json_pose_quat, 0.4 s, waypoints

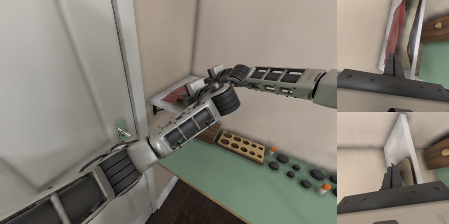R 747 -191 382, 88 25 -41, -29 -41 -87, 2. L 577 -71 382, 87 28 -42, -29 -41 -87, 2. Base. Head 0 34. Camera 128 0 616, 83 0 -56, 0 -100 0
{"right": {"position": [0.747, -0.191, 0.382], "rotation": [0.375, -0.742, 0.396, -0.391], "gripper": 0.002}, "left": {"position": [0.577, -0.071, 0.382], "rotation": [0.383, -0.747, 0.387, -0.381], "gripper": 0.002}, "base": [0.000, 0.000, 0.000], "head": [0.001, 0.599]}

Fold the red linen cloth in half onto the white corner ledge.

{"right": {"position": [0.743, -0.195, 0.375], "rotation": [0.375, -0.742, 0.395, -0.391], "gripper": 0.000}, "left": {"position": [0.573, -0.075, 0.376], "gripper": 0.000}, "head": [0.003, 0.598]}
